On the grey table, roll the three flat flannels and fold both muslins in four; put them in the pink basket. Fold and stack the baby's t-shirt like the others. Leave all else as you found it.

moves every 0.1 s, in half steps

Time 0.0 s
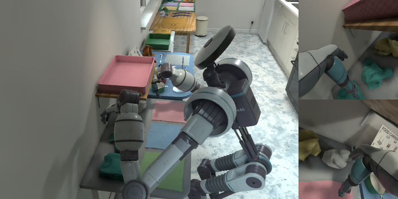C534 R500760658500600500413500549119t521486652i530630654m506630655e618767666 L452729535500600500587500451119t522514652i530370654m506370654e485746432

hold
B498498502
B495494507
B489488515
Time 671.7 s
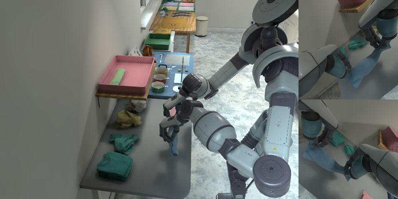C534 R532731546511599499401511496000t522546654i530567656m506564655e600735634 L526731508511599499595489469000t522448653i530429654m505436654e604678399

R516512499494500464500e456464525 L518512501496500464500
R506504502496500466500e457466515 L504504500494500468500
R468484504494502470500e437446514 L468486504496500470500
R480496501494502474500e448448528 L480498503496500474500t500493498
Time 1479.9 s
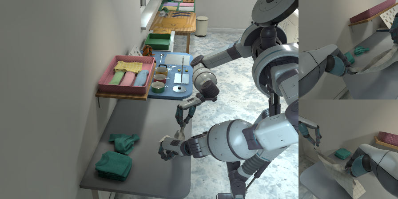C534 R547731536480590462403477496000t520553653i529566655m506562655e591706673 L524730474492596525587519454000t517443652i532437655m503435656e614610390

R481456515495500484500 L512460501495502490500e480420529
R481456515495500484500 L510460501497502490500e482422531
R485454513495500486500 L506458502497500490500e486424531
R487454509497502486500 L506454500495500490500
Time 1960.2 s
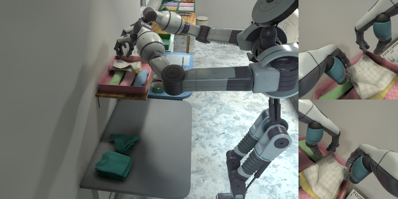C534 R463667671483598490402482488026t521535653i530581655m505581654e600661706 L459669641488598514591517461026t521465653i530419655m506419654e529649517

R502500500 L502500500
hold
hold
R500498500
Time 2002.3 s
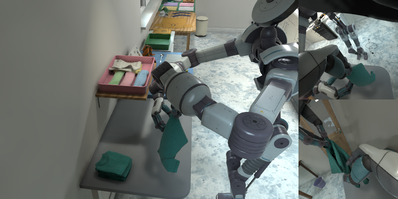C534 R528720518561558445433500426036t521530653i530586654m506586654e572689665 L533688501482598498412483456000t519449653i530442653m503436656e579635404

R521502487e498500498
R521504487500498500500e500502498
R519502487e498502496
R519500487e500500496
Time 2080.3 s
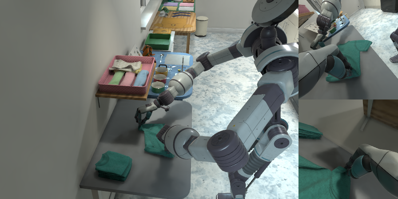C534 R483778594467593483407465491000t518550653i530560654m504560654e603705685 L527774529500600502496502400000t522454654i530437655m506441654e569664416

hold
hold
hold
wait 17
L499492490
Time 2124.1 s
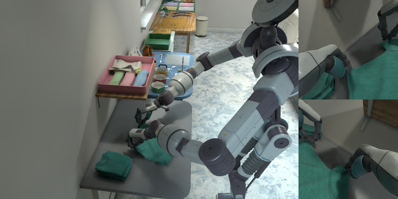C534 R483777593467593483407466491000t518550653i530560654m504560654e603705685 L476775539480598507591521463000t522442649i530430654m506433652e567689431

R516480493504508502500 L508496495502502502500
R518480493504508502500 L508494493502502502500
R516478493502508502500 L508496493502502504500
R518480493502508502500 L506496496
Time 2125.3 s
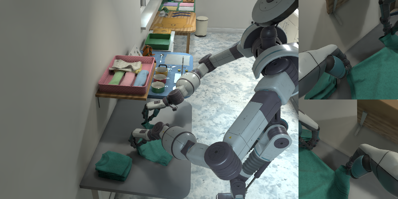C534 R495766588462592491407462505000t518550653i530560654m504560654e609709685 L481772536477597511588525460000t522442649i530430654m506433652e572688426

R525488486502506500500 L510498495500502502500
R525490488502508502500 L510500493502502502500
R527494486500508502500 L508500493502502504500
R527496486500508500500e505512492 L510500495502504504500
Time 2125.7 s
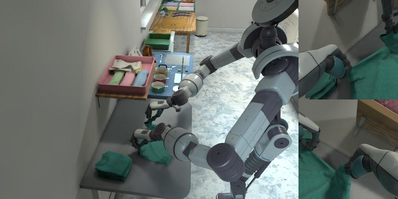C534 R501764586461592493408462509000t518550653i530560654m504560654e611712683 L483772535476596512587527459000t522442649i530430654m506433652e574688424

R525494486500508500500e501510492 L512500495
R527494486500508502500e503512490 L512502495500502504500
R529500486500508502500 L512504495500502504500
R527500486502508502500 L510502495502502504500
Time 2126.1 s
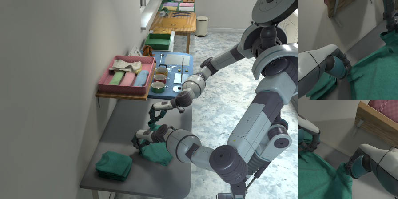C534 R506763583460591495409461515000t518550653i530560654m504559654e612715682 L485772535473596513586529457000t522442649i530430654m506433652e576689422

R525502486502506502500 L508500493502502504500
R525506486502506502500 L510504495502502504500
R525510488500506502500 L508504495502502504500e508498493
R525512488500506502500 L508506495502502504500e508498493
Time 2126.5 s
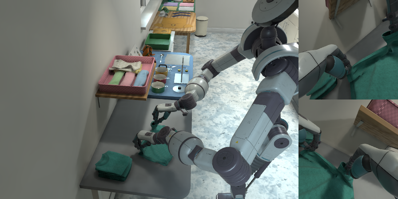C534 R511764580459591497410460518000t518550653i530560654m504559654e614718679 L487773534471595515584532457000t522442649i530430654m506433652e579690420

R523510488500506504500 L508506495e510502493
R525512486502506502500 L510508497502502502500
R523512486502506502500 L510504497502504504500
R521512489502506504500 L510504495
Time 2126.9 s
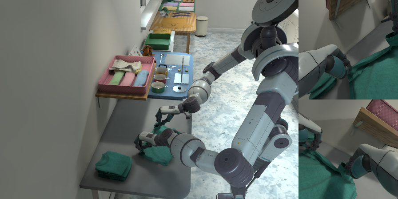C534 R516766578457590500412458522000t518550653i530560654m504559654e616722676 L488774533469594516583535456000t522442649i530430654m506433652e581690419

R523516488500506504500e509516485 L510506495502502504500
R523516488500506502500 L510508495502502504500
R521514489500506504500 L508506495502502504500
R523518488502506504500 L506506496502502504500
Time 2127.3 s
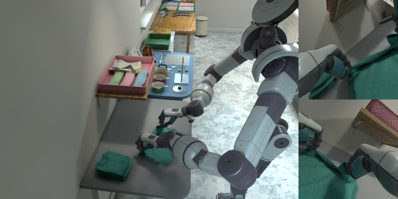C534 R521768576455589502414456525000t518550653i530560654m504559654e619726673 L490775532467593518581537455000t522442649i530430654m506433652e584692418

R523520488502506504500 L510510495502500504500
R519520491502506504500 L510508495502500504500
R519520491 L508508495502502506500
R521522489500504502500 L508508495502502506500
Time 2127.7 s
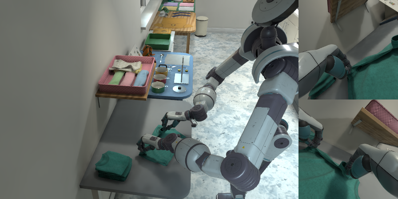C534 R525773574453588504416453527000t518550653i530560654m504559654e622729670 L491776531465591520580541455000t523442649i530430654m506433652e587694417

R519520491502506504500e507514483 L510510495502502504500
R519520491502506504500 L508506495502500504500
R512512493 L506506498
hold
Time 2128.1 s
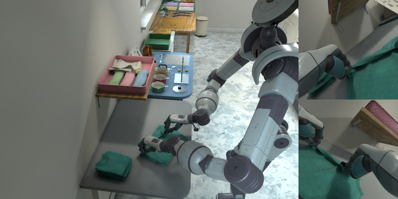C534 R529776572451587507418452530000t518550653i530560654m504559654e624732667 L493778530463590521578543455000t523442649i530430654m506433652e590697416

R500498500
L500502500
hold
R500500500
hold
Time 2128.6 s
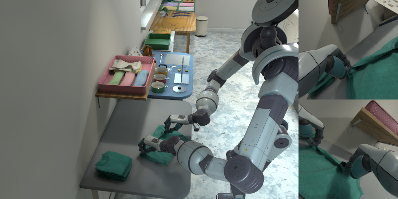C534 R529776572451587507418451530000t518550653i530560654m504559654e624732667 L493778531462590521578543455000t523442649i530430654m506433652e590697416

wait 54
R504504496498500494500 L508502499498500496500
R509508491495500488500 L514504501497500492500
R509510491495500484500 L514504499495500488500
R506510496493500482500 L510504497491500487500
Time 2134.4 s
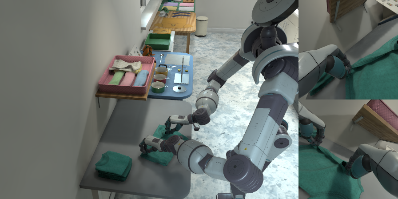C534 R530778571457590504415458531000t518550653i530560654m504559654e624732666 L495779530467592520580539455000t523442649i530430654m506433652e589695416

R502508498493500482500 L506504498489500483500
R500506500493500482500 L504504500491500483500
R500504500e490494503 L502502498493500488500
hold
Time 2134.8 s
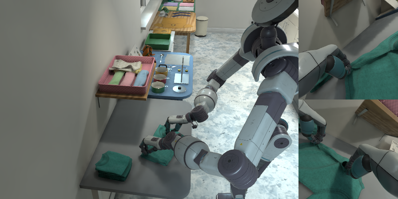C534 R531779570467594500411469532000t518550653i530560654m504559654e623732667 L496780530476596514583528453000t522442649i530430654m506433652e583689417

R502500500500500498500
hold
hold
hold
hold
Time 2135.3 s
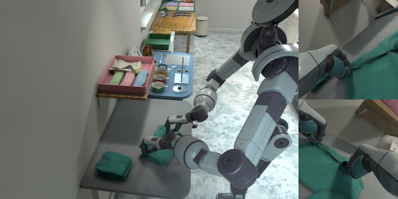C534 R531779570468595500410469532000t518550653i530560654m504559654e622731667 L497780530476596513584527452000t522442649i530430654m506433652e583689417

hold
hold
R502500498498500494500t507531486i499479490m503491495 L504500500498500494500i499518493
R504500498495500486500t506524490i499485493m503494496 L506500498495500490500t501489495i499514495m500503499e478476502
R504498498495500482500t504509497i500501500m501502499 L504498498493500488500t500506501i500502499m500496501
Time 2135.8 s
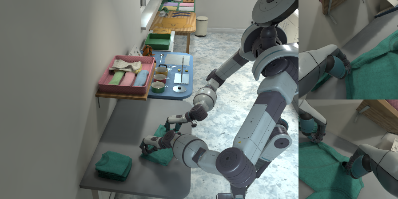C534 R532779570473596498409475533000t518551653i530561654m505561654e622731667 L498780529480597511585523452000t522442649i529430654m506433653e581687417

R504498500495500484500t503502500i501506501m501504500 L504500498493500486500t499513504i500499501m499496502
R504498498495500488500t503497501i500509501m501507501 L504498500493500486500t499518504i500495501m500491502
R504498498495500490500t504498501i500503499m501503500 L504498498493502488500t499511503i500497501m500496501
R504498498495500490500t503495500i500504498m500505499 L504498498495502490500t500507501i500495500m500495500
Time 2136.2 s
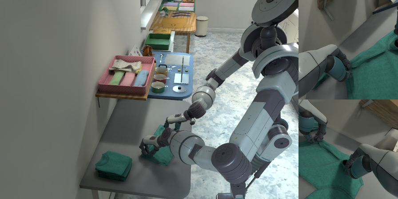C534 R533779569481598495407484533000t522549654i530569655m506567655e621731667 L499780528488599507586513450012t521459654i529427655m506425655e576682418

R504498500497500490500t501499500i500500499m500501500 L504498498495500492500t500501500i500499500m499500500
R504500500497500492500t499496499i500503500m500504500 L504500498495500492500t500503500i500496500m500497500
R504498498498500494500t499497500i500502501 L504498500t500500499i500499500m501500500
R506498498t499494500i500505501m500506500 L504498498t500504500i500496500m500496500
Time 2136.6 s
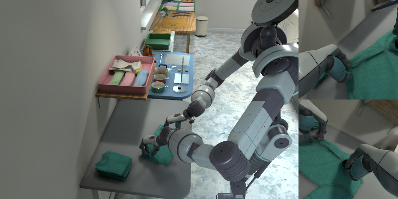C534 R534779569486599493406489534007t522544653i530572655m506572654e621731667 L500779528492600504586509450017t521460653i529423655m506423654e574680418

R506496498t500498500i500502500m500502500 L508498497t500501500i500499500m500499500
R508494497t500496500i500504500m500504500 L508492495t500504500i500496500m500496500
R510488497t500499500i500501500m500501500 L508486495t500501500i500499500m500499500
R512480495t500495500i500504500m500504500e494496500 L510478493t500504500i500496500m500496500
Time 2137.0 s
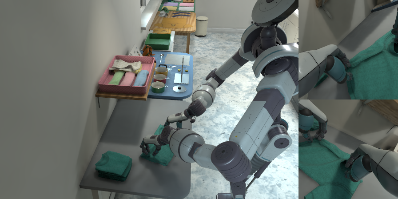C534 R536777569486599493406489534014t521541653i530575655m506576654e621731667 L501777527492600504586509450023t521464653i530420655m506420654e575679417

R514472493t500498500i500501500m500501500e492494503 L514472493t500501500i500499500m500499500
R518462495500490500500t500495500i500504500m500504500 L517462491t500504500i500496500m500496500
R522458496500480500500t500493500i500507500m500507500 L519460491t500507500i500494500m500494500
R516472501502482500500t500491500i500510500m500510500 L514472493t500510500i500491500m500491500
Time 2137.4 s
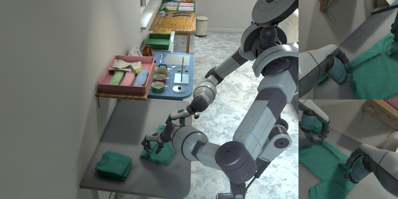C534 R540770568486599492404489526027t521534653i530582655m506582654e620728670 L505770525492600505586509450035t521470653i530414655m506414654e578675413

R508490501t500490500i500511500m500510500 L506488500500500498500t500508500i500492500m500492500
R502500500500498498500t500491500i500509500m500508500
Rm500505500
L500502498
